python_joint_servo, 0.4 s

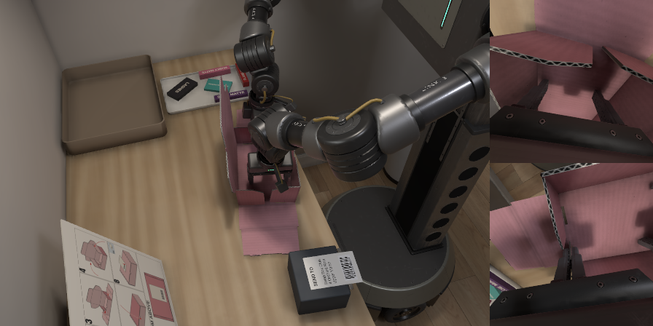R joints 68 14 -96 87 -76 -30 171, 496 -103 839, 15 -3 -99, 16 99 0, 4. L joints 73 12 -111 79 -50 -4 56, 495 47 817, -4 -26 -97, 99 -17 0, 84. Torso joints 837. Camera 713 780 1770, -13 -64 -76, -97 24 -3
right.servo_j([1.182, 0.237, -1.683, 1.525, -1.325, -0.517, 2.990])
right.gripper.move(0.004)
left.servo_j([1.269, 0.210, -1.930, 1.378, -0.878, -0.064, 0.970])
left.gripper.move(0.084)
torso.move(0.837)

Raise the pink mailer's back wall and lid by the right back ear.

right.servo_j([1.170, 0.242, -1.680, 1.519, -1.302, -0.500, 2.955])
left.servo_j([1.349, 0.301, -1.815, 1.587, -1.033, -0.114, 1.365])
left.gripper.move(0.092)
